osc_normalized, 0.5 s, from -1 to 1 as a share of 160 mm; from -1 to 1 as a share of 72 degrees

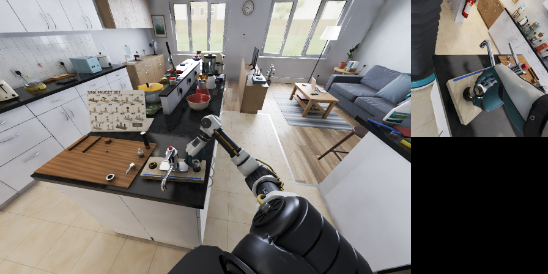R 434 -337 83, 0 0 -100, 17 99 0, 30, tips 15 23 124, 23 68 125, 6 68 125, -10 43 56, -22 42 51. Base. Head -42 38. Camera 58 -63 624, 58 -52 -63, -67 -74 0

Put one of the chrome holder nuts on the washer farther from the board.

[0.001, -0.014, -0.087, 0.000, 0.000, 0.000, 0.69, 0.000, 0.000, 0.000, 0.000, 0.000, 0.000, 0.000, 0.000, 0.000, 0.000, 0.000, 0.000, 0.000, 0.000, 0.000, 0.000, 0.000, 0.000, 0.000, 0.000]
